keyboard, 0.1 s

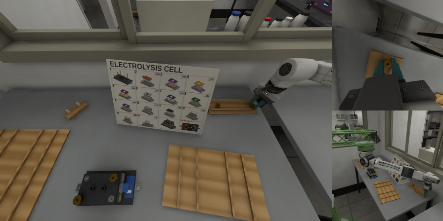R 471 498 344, 0 100 0, 47 0 -88, 23. Base. Camera 528, 0 85 52, 100 0 0

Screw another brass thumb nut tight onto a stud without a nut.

> r3 x23
